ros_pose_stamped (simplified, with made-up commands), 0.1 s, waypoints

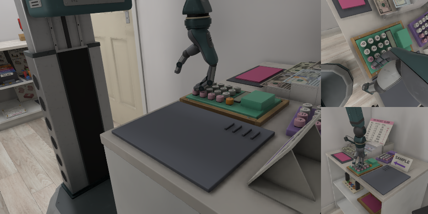R 448 131 846, -55 -24 -80, 74 32 -60, 56, tips 15 12 125, 21 83 125, 5 83 126. Camera 880 -347 1041, -70 59 -40, 67 74 -7
pose: {position: {x: 0.4482, y: 0.1306, z: 0.8458}, orientation: {x: -0.522, y: -0.793, z: 0.262, w: 0.172}}
gripper: {position: 0.0560}
thumb: {thumb_x: 0.0153, thumb_y: 0.0117, thumb_z: 0.1246}
index: {index_x: 0.0211, index_y: 0.0828, index_z: 0.1251}
middle: {middle_x: 0.0046, middle_y: 0.0825, middle_z: 0.1257}

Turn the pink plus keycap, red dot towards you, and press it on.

pose: {position: {x: 0.4460, y: 0.1304, z: 0.8357}, orientation: {x: -0.522, y: -0.792, z: 0.264, w: 0.174}}
gripper: {position: 0.0576}
index: {index_x: 0.0212, index_y: 0.0868, index_z: 0.1252}
middle: {middle_x: 0.0036, middle_y: 0.0835, middle_z: 0.1257}
